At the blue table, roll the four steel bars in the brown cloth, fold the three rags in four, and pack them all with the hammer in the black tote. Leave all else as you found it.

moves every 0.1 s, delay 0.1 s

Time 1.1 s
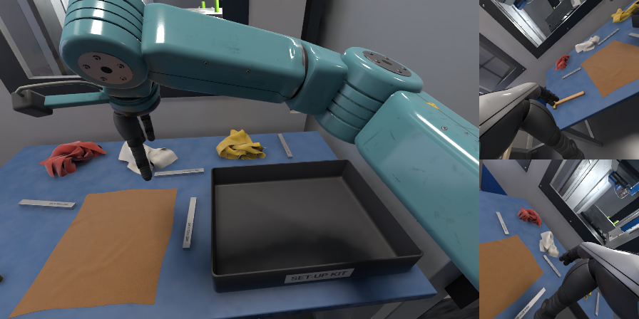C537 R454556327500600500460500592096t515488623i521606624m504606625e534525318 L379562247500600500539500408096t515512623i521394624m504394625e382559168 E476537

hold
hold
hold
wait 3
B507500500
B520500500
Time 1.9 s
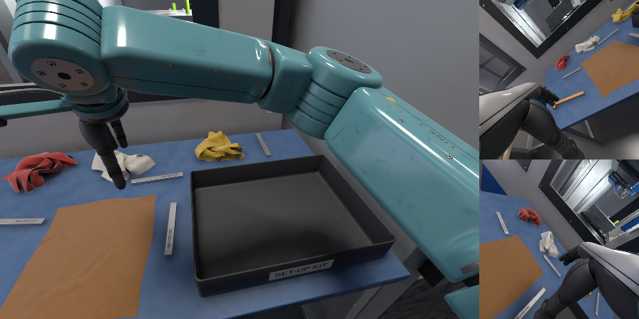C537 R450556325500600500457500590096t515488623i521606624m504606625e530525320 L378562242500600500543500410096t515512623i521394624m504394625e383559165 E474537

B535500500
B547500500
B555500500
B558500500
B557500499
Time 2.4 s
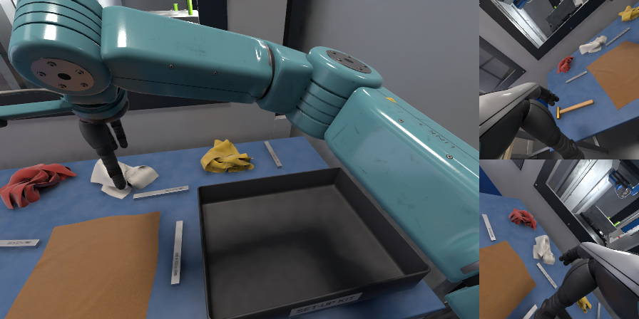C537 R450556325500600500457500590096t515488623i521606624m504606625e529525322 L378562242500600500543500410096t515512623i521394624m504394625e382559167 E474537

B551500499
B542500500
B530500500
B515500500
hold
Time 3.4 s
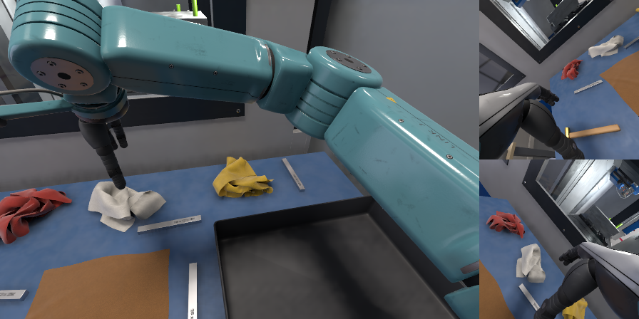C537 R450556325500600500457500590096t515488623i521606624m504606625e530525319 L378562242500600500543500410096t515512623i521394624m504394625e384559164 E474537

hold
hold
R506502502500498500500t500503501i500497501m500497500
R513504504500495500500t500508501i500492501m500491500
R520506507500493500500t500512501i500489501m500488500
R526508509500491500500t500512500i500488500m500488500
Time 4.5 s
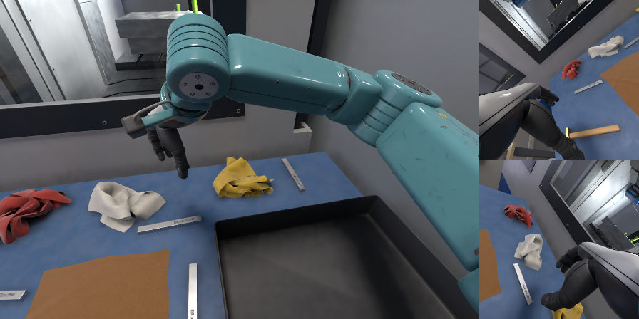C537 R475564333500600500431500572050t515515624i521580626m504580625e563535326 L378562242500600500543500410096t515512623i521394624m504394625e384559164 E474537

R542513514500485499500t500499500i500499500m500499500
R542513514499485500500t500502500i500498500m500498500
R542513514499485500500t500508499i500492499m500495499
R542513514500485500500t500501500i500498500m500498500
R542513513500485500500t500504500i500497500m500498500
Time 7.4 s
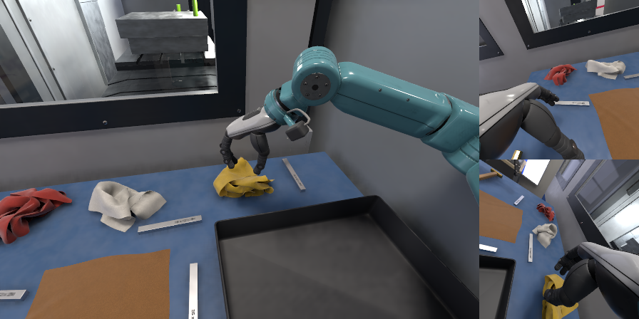C537 R505573342500600500409500541041t515519624i521575625m504575625e595544316 L388584271546588513551486415096t515512623i521394624m504394625e387582186 E474537

L536512550501504490500e504513543
L541509551500505491500e504509546
L546506551500506494500e505505548
L551503550499507496500e506500549
L554501547499507499500e507495549
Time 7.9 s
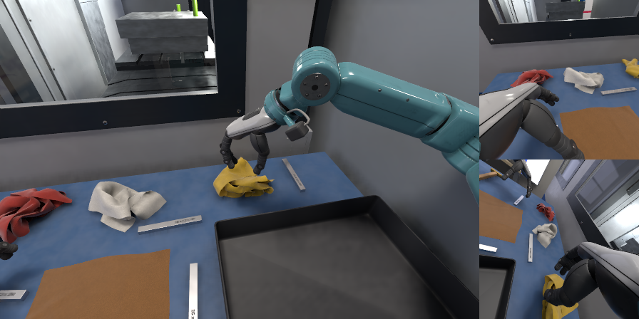C537 R505573342500600500409500542041t515519624i521575625m504575625e595544316 L410588297559580506539478411096t515512623i521394624m504394625e389586212 E474537

L556498544499508502500e508490549
L556497540499508504500e509485548
L555498536499508506500e510480546
L552498531499507509500e511477543
L548498527500506511500e512475540
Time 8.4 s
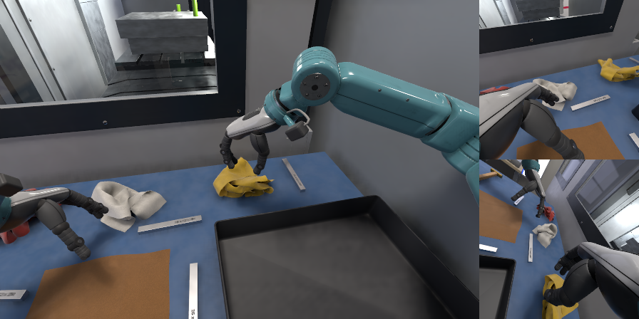C537 R505573342500600500409500542041t515519624i521575625m504575625e595544316 L439587316552585495528478406096t515512623i521394624m504394625e394577237 E474537

L543500523500506512500e512473536
L538501519501505513500e512472532
L531501517502504514500e513471528
L525501515502503515500e513472524
L520501513503503514500e512473521
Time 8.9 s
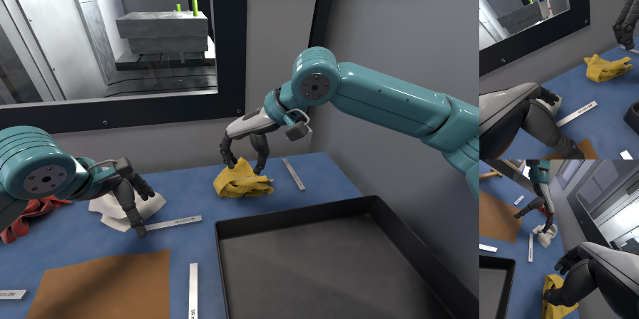C537 R505573342500600500409500541041t515519624i521575625m504575625e595544316 L456588326529596493524486404096t515512623i521394624m504394625e401562254 E474537

L515502511503502514500e511475517
L511502511503501513500e511477514
L508500510503501511500e510479512
L505500508503501510500e508483509
L503500506503501508500e507486507
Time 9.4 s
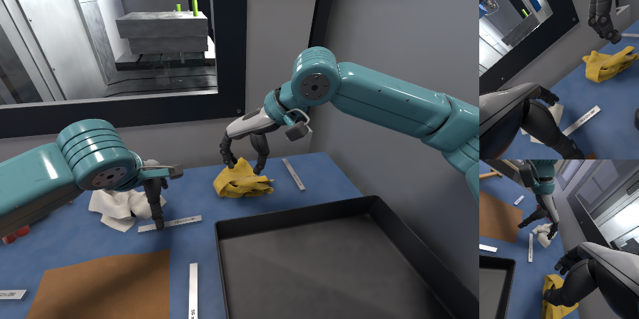C537 R505573342500600500409500542041t515519624i521575625m504575625e595544316 L460589331507600498523496403096t515512623i521394624m504394625e407550261 E474537

L502500505502500506500e505489504
L501500504501500504500e504493503
hold
L501500501500500501500
hold
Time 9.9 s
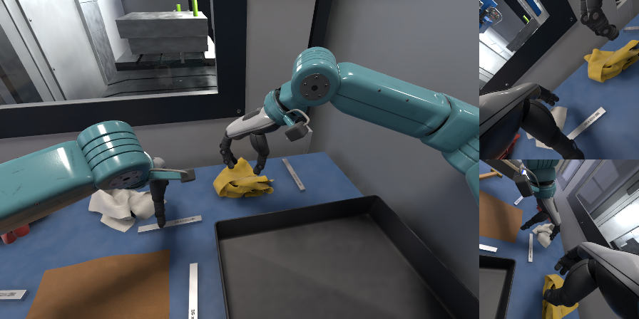C537 R505573342500600500409500541041t515519624i521575625m504575625e595544316 L460589333500600500523500403096t515512623i521394624m504394625e409547263 E474537

hold
R501501506 Lt500499500i500501500m500502500
R501502513 L501501500t500493501i500507501m500507500
R499503519500499500500 Lt500489501i500512501m500512500
R497503525500498500500 L499502500t500485501i500514501m500512500
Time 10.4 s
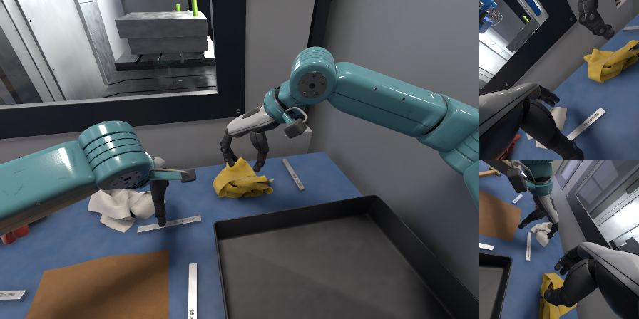C537 R504574347500600500409500541041t515519624i521575625m504575625e593544317 L460589333500600500523500403089t515506624i521402625m504401625e409547263 E474537

R497503533500497500500 L499503500t500487500i500512500m500512500
R498504539 L500503501t500488500i500511500m500512500
R499504540501497500500 L500503501t500487500i500511500m500512500
R500504538501496500500 L500503500t500489500i500511500m500512500
R505505534501495500500 L500503500t500496500i500502500m500501500
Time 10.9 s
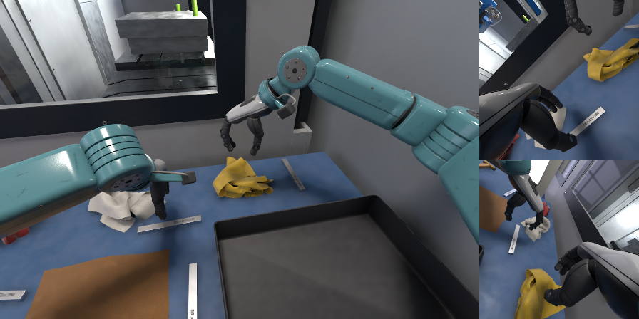C537 R504576366500600499407500536041t515519624i521575625m504575625e584546321 L460591333500600500523500403051t515486624i521421626m504420625e409548263 E474537

R512506530501494500500 L500503501t501487498i500507499m500503499
R519506524501492500500 L500503501t500498500i500502500m500503500
R524507519501490500500 L500503500t500496500i500506500m500504500
R530508514500488500500 L500504500t500488498i500511498m500507499
R534508511500487500500 L500504501t499502500i500499500m500501500
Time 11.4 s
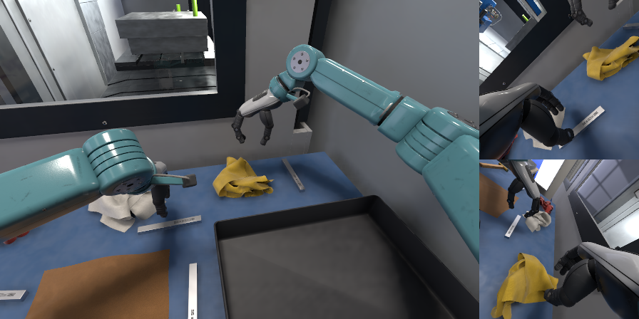C537 R514579378499600500402500520041t515519624i521575625m504575625e581547322 L460593333500600500523500403035t516477624i521429625m504425625e409549263 E474537

R536508509501487500500e506497499 L500504501
R535509508501487500500e504497499 L500504500
R533511506500487499500 L500504500
R530514504500487499500 L500504500
R528515502500488499500 L500505500
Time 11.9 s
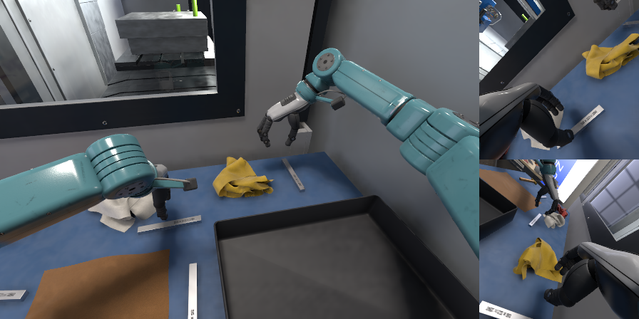C537 R532585382499600500400499496041t515519624i521575625m504575625e582547322 L460595334500600500523500403042t514481624i521425625m504425625e409550262 E474537

R526517501500490500500 L500505500
R521519499500491500500 L499505501
R516521499500493499500 L499506501
R512520499500495499500 L500506500
R508517499500496500500 L500505499
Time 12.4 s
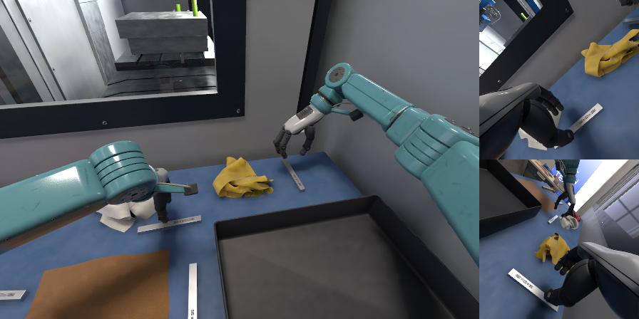C537 R543595382499600500402499481041t515519624i521575625m504575625e581550322 L460598334500600500523500403042t514481624i521425625m504425625e409552262 E474537

R504513499500498500500 L500504500
R501510500 L500503500
hold
R500502500
L500500500
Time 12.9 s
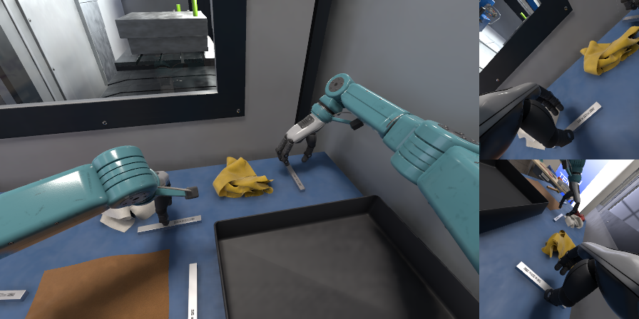C537 R544599381499600500402499479041t515519624i521575625m504575625e581552322 L460599334500600500523500403042t514481624i521425625m504425625e409552262 E474537

hold
R500501500 L500501500
R500504500 L500505500
R500509500 L500510500
R500515500 L500516501
R499519500500500499500 L499519501
R499517499 L499518500501500500500e499506498
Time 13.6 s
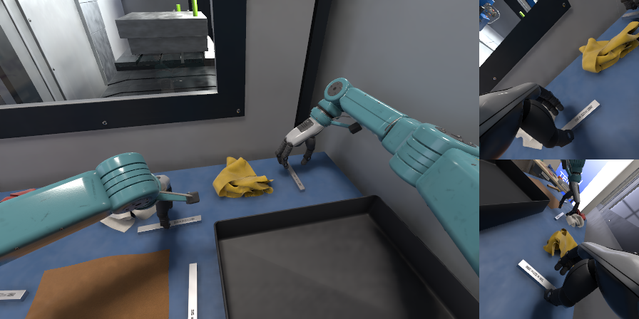C537 R544604381500600500402500479041t515519624i521575625m504575625e580555321 L460604334500600500523500403042t514481624i521425625m504425625e410556262 E474537

R499512500 L500513500
R500507500 L500506500
hold
hold
hold
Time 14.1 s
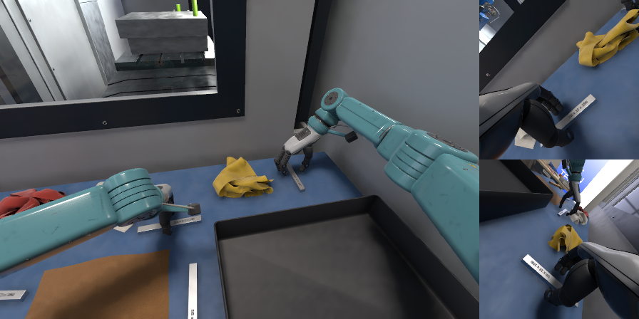C537 R544609381500600500402500479041t515519624i521575625m504575625e579556321 L460609334500600501523501403042t514481624i521425625m504425625e409557261 E474537

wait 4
L500501500
R500501500 L500502500
R500503500 L500503500
R499504500 L500503500
R499503500 L500503500
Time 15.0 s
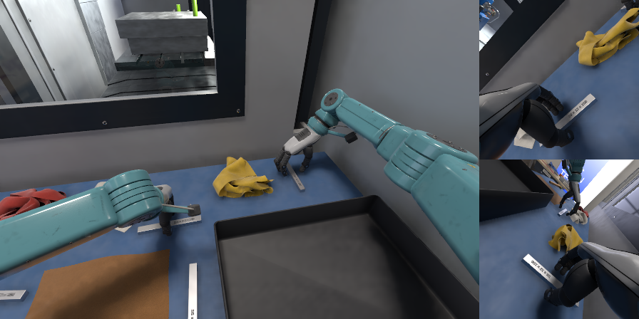C537 R543610381500600500402500479041t515519624i521575625m504575625e579556321 L460610334500600501523501403042t514481624i521425625m504425625e410557261 E474537

R500502500 L500503500
R500503500 L500503500
R500503500 L500503500
R500503500 L500503500
R500503500 L500503500
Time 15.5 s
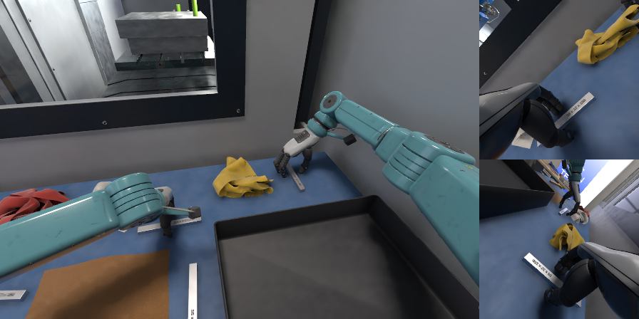C537 R543611381500600500402500479041t515519624i521575625m504575625e578557321 L460611334500600501523501403042t514481624i521425625m504425625e410558261 E474537

R500503500 L500503500
R500503501 L500504499
R500500500 L500500500t501501500
Lt501501501
Li500501500
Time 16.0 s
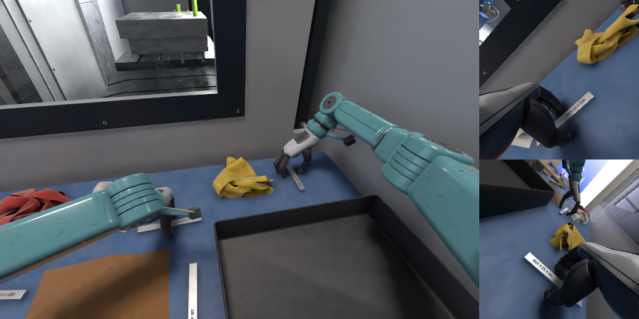C537 R543611381500600500402500479042t515519624i521575625m504575625e578557321 L460611334500600500523500403042t515482624i521425625m504425625e410558261 E474537

hold
R500500501
hold
Rt500502500i500499500m500499500 Lt500497500i500502500m500502500
Rt500505500i500496500m500496500 L500501499t500494500i500505500m500505500
L500500499i500505500
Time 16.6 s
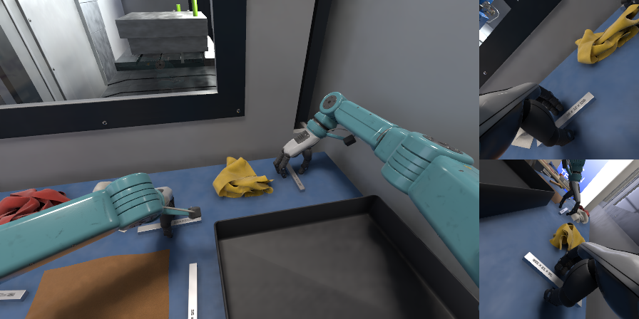C537 R543611381500600500402500479040t515519624i521575625m504575625e578557321 L460611334500600500523500403040t515481625i521426625m504426625e410558261 E474537

Rt500504500i500496500m500496500 Lt500494500i500505500m500505500
Rt500504500i500496500m500496500 Lt500494499i500505500m500505500
Ri500496500m500496500 Lt500494499i500505500m500505500
Rt500504500i500496500m500496500 Lt500495500i500505500m500505500
Rt500504500i500496500m500496500 Li500505500m500505500
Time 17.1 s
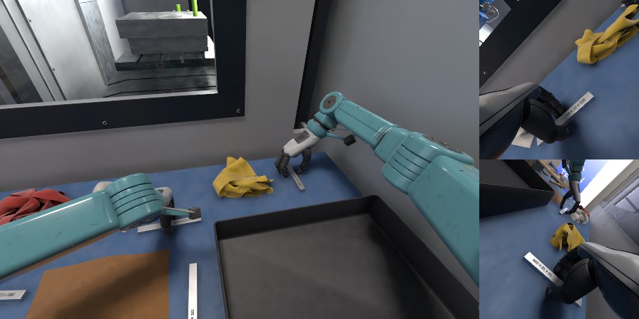C537 R543611381500600500402500479028t515525624i521568625m504568625e578557321 L460611334500600501523501403023t515472624i521434625m504434625e410558261 E474537

Rt500504500i500496500m500496500 Lt500497500i500505500m500505500
R500500500t500504500i500496500m500496500 Lt500496500i500505500m500505500
Rt500504500i500496500m500496500 Lt500495500i500500499m500505500
Rt500504500i500496500m500496500 Lt500495500i500499500m500502500
Rt499504500i500496500m500496500 Lt501491497i500507498m500503498
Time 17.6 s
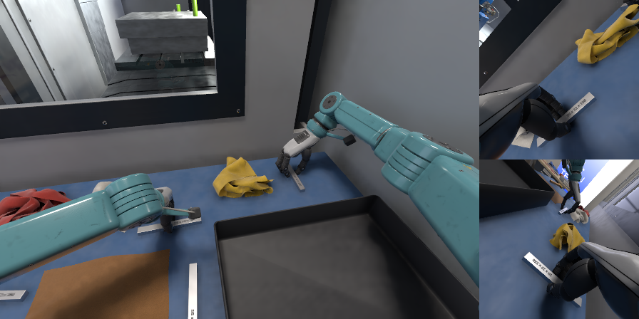C537 R543611381500600500402500479016t516531624i521562625m504562625e578557321 L460611334500600501523501403014t515468625i521439625m504440626e410558261 E474537

Rt499500500i500496500m500496500 Lt502481492i499515495m500507496
Rt500504499i500498500m500499500 Lt503472487i499520492m500510495
Rt501516495i499492497m500496498
Rt503527490i499485494m500493497 Lm501510496
Rt503529487i499482492m500491495
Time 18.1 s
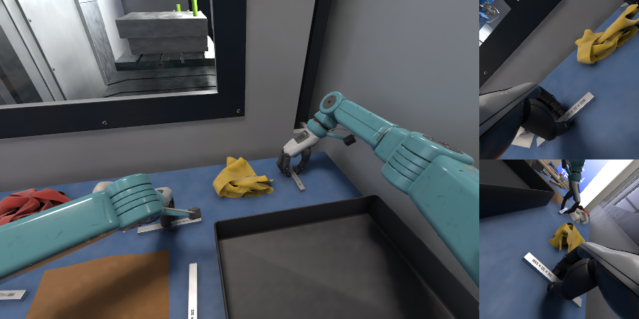C537 R543611381500600500402500479011t515533624i521559625m504560625e578557321 L460611334500600501523501403010t515465624i522441625m504440625e410558261 E474537

Rt503529487i499481492m501490495
hold
Rt503528488
Rm500490496
R500497500 L500497500
R499493500 L500494500
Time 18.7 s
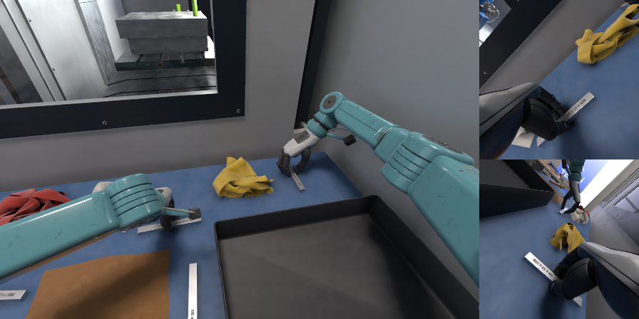C537 R543611381500600500402500479010t515534624i519559625m504560625e578557321 L460611334500600501523501403010t515465624i522441625m505440625e410558261 E474537

R499487501 L500490500
R499483500 L500487500
R497477500500501500500 L500483498499499500500
R495473500500502501500 L501480496
R492469501500503501500 L502479494500498500500
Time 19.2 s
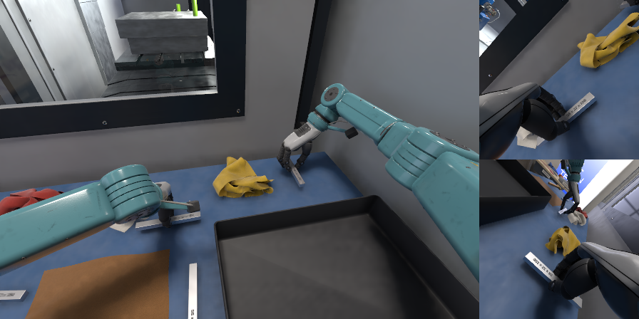C537 R542603381500600500402500480010t515534624i519559625m504559625e580553321 L460605333500600500524500403010t515465624i522441625m505440625e409555261 E474537

R489468501500504500500 L501481493500497500500
R485468500500506500500 L501483491500496500500
R481471498500508500500 L501485489500496500500
R477475497500510500500 L502488486500496500500e497492499
R474480496500512500500 L501490485500496500500e497493499
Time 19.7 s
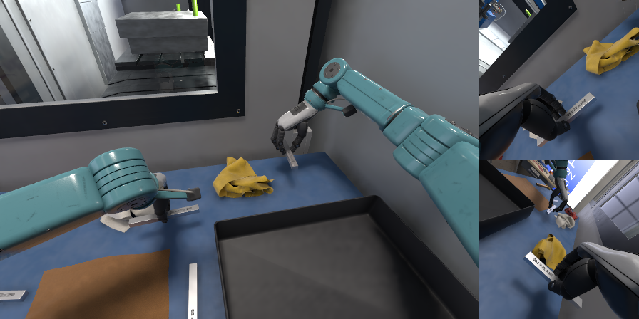C537 R535587381500600500400500491010t515534624i519559625m504559625e581549321 L460596329500600500530500405010t515465624i522441625m505440625e408551261 E474537

R471485494500514501500 L501493485500495500500e497496499
R469490492500515501500e507498498 L501496485499495500500
R467492491500515501500 L502497484499495500500
R466492491500515500500 L502497484500495500500
R469494491499514500500 L501499485500496500500
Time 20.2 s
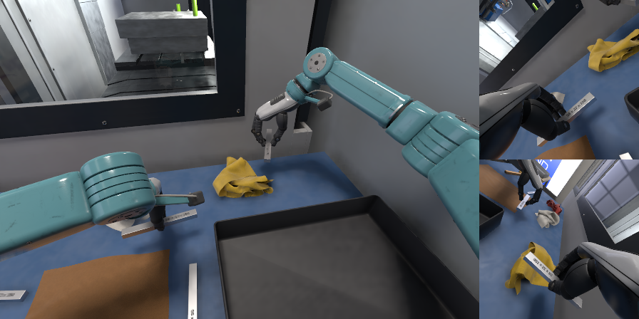C537 R518581378500600500401500517010t515534624i519559625m504559625e583548321 L461593320500600500538500408010t515465624i522441625m505440625e406550261 E474537

R475495493500512501500 L501499488500497500500
R482496495500509501500 L501498491500497500500
R487497497500507501500 L501498494
R492498498 L501499497
hold
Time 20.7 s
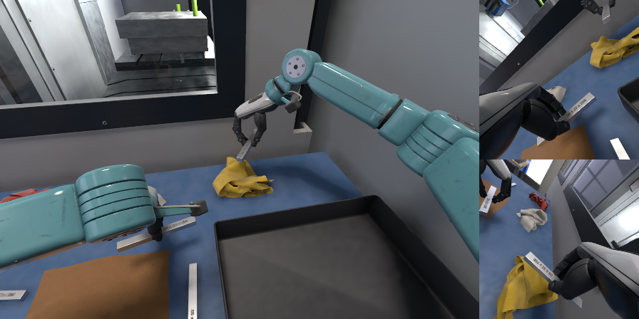C537 R508579375500600500406500535010t515534624i519559625m504559625e581548322 L461593315500600500543500410010t515465624i522441625m505440625e406551260 E474537

hold
hold
Lt504474489i498519492m500511495
hold
R501499500
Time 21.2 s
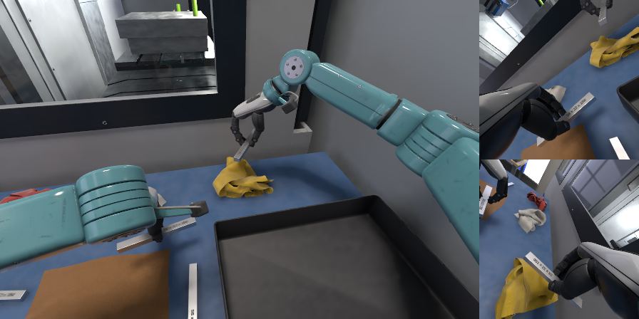C537 R507579375499600500406499535010t515534624i519559625m504559625e581548322 L462593315500600500543500410010t516465624i520441625m505440625e406551260 E474537

hold
hold
hold
B499502499
B495508496
R500499499 B489517491
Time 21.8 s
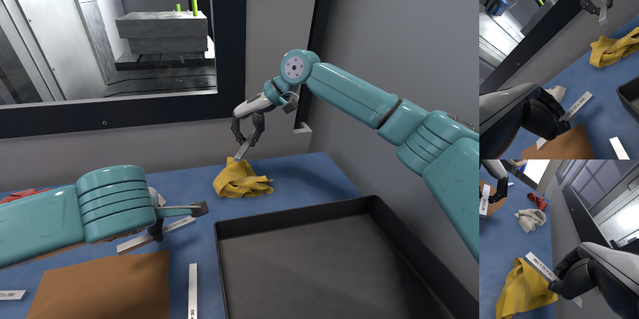C537 R507579375499600500406499535010t515534624i519559625m504559625e581548320 L461593315500600500543500410010t516466624i520441625m505441625e406551260 E474537

B482527486
B476535482
B472543478
Lt502474489 B469549475
R500499499500500499500t502527488 B467552473
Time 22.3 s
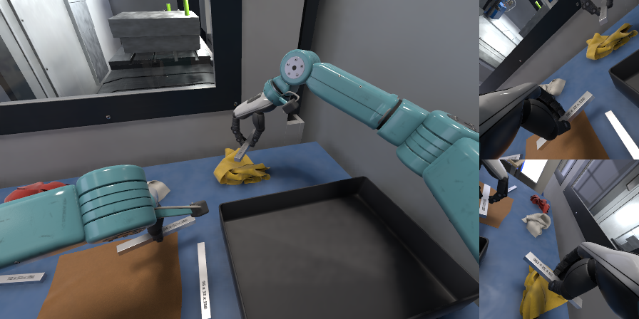C537 R507579375499600500406499535010t515534624i519559625m504559625e581548321 L461593315500600500543500410010t516466624i520441625m505441625e406551260 E474537

B465554473
R500499500 B465555472
B465554472
B467551474
B471546477
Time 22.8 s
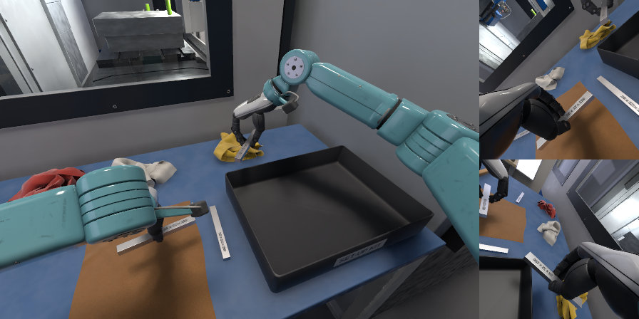C537 R508579375500600500406500535010t515534624i519559625m504559625e581548318 L462593315500600500543500410010t516466624i520441625m505441625e405551259 E474537

Lt501474489 B475540479
B479532483
B484523488
B490514493
hold
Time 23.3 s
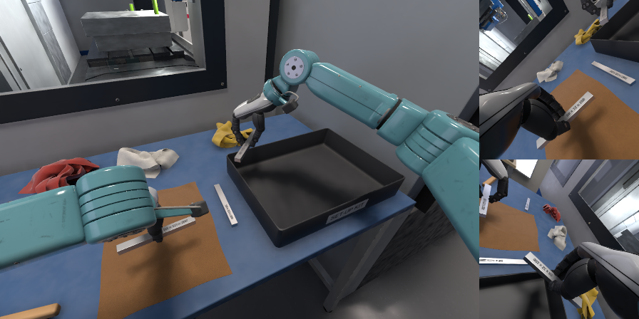C537 R508579375500600500406500535010t515534624i519559625m504559625e581548322 L462593316500600500543500410010t516466624i520441625m505441625e406551260 E474537

hold
hold
hold
hold
hold
